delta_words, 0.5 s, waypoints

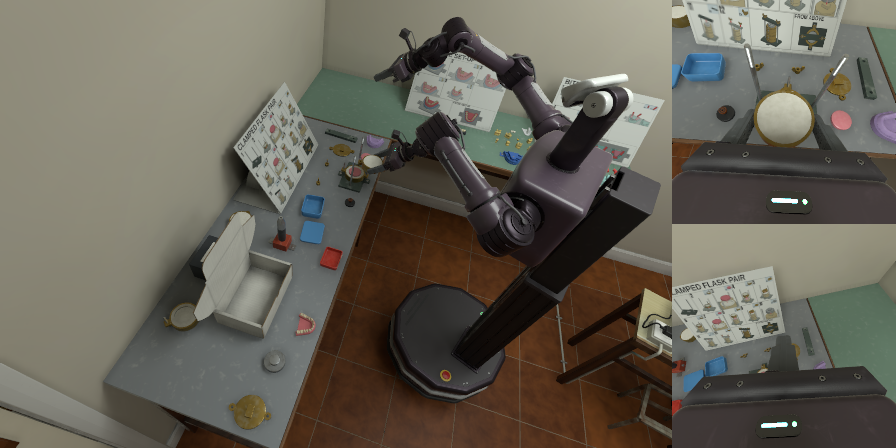R 200 652 1168, -68 64 34, 45 0 89, 0. L 223 930 1042, -72 66 22, 30 0 95, 80. Base. Camera 1039, 7 78 62, 100 -8 0

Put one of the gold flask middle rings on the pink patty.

R up 1 near 1 tipaway 0 L left 56 down 16 away 26 tipaway 0 close 10 B500500500
